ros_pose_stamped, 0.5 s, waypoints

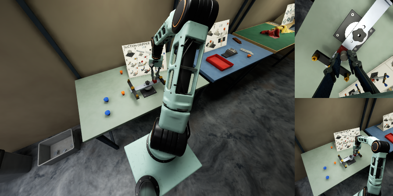R 508 -237 144, 0 -1 -100, 60 80 -1, 21. Base. Head -27 55. Camera -16 102 719, 51 -26 -82, -46 -89 0
pose: {position: {x: 0.5081, y: -0.2372, z: 0.1440}, orientation: {x: -0.317, y: -0.949, z: 0.003, w: 0.000}}
gripper: {position: 0.0212}
base: {forward: 0.0000, left: 0.0000, turn_left: 0.000}
head: {pan: -0.474, tilt: 0.960}

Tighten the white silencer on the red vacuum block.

pose: {position: {x: 0.5080, y: -0.2371, z: 0.1440}, orientation: {x: -0.477, y: -0.879, z: 0.002, w: 0.000}}
gripper: {position: 0.0183}
base: {forward: 0.0002, left: 0.0002, turn_left: 0.000}
head: {pan: -0.473, tilt: 0.960}
